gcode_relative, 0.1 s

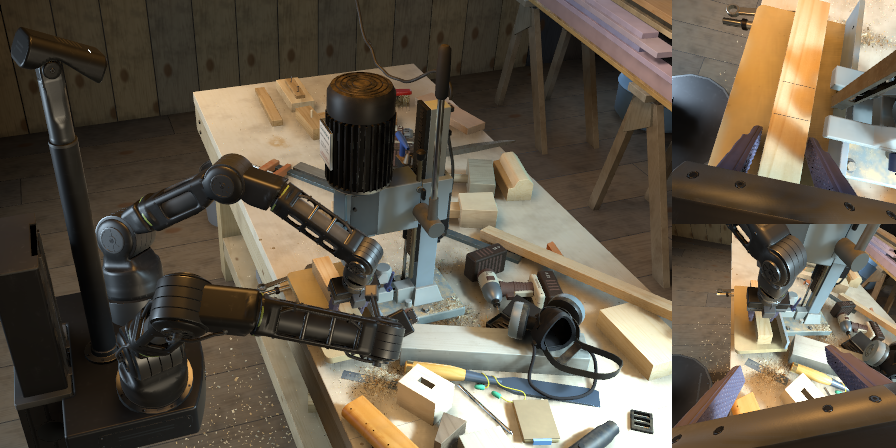R 512 -287 271, 32 72 -61, 91 -6 41, 110. L 540 -1 76, 0 39 -92, 100 0 0, 60. Camera 18 -1395 1357, 27 78 -57, 95 -32 1

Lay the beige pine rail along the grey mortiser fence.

T2 G91 G1 X0.0 Y0.0 Z0.0 A0.0 B0.0 C0.0 S64.7
